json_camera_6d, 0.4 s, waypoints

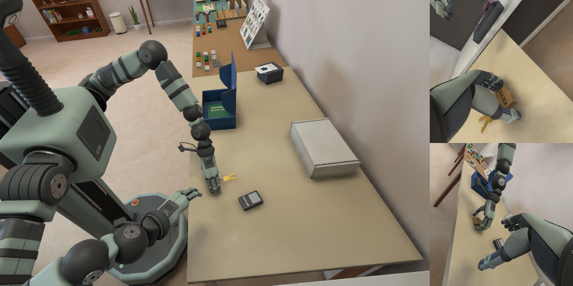R -86 183 585, 26 41 87, 47 -84 26, 81, tips 13 -11 103, 18 89 104, 3 89 105, -10 90 102. L -19 150 788, 10 69 72, -27 -68 69, 66, tips 13 0 104, 18 -78 105, 3 -78 105, -10 -79 102. Base. Camera 1462, -9 -69 -72
{"right": {"position": [-0.086, 0.183, 0.585], "rotation": [-0.845, -0.339, 0.415, 0.467, -0.845, 0.262], "gripper": 0.081, "thumb": [0.013, -0.011, 0.103], "index": [0.018, 0.089, 0.104], "middle": [0.003, 0.089, 0.105], "ring": [-0.010, 0.090, 0.102]}, "left": {"position": [-0.019, 0.150, 0.788], "rotation": [-0.959, 0.258, -0.116, -0.265, -0.676, 0.688], "gripper": 0.066, "thumb": [0.013, 0.000, 0.104], "index": [0.018, -0.078, 0.105], "middle": [0.003, -0.078, 0.105], "ring": [-0.010, -0.079, 0.102]}, "base": [0.000, 0.000, 0.000]}

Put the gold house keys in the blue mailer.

{"right": {"position": [-0.086, 0.183, 0.585], "rotation": [-0.845, -0.339, 0.414, 0.467, -0.844, 0.262], "gripper": 0.081, "thumb": [0.013, -0.011, 0.103], "index": [0.018, 0.089, 0.104], "middle": [0.003, 0.089, 0.105], "ring": [-0.010, 0.090, 0.102]}, "left": {"position": [-0.019, 0.150, 0.790], "rotation": [-0.959, 0.258, -0.119, -0.268, -0.681, 0.681], "gripper": 0.040, "thumb": [0.013, -0.014, 0.104], "index": [0.018, -0.064, 0.105], "middle": [0.004, -0.065, 0.105], "ring": [-0.010, -0.066, 0.102]}, "base": [0.000, 0.000, 0.000]}
